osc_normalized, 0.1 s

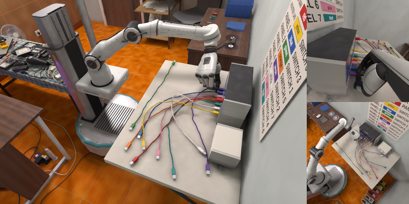R 856 -42 30, 44 -16 -89, -23 -97 6, 0, tips 21 55 154, 26 76 156, 10 63 90, -14 60 80, -31 60 72. Base. Camera 836 -800 698, -29 62 -73, 93 37 -5

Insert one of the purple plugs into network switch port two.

[-0.011, -0.006, -0.002, 0.000, 0.000, 0.000, 1.00, -0.004, -0.023, 0.013, -0.007, 0.026, 0.014, 0.000, -0.005, 0.018, 0.002, -0.003, 0.007, 0.000, 0.000, 0.000, 0.000, 0.000, 0.000]
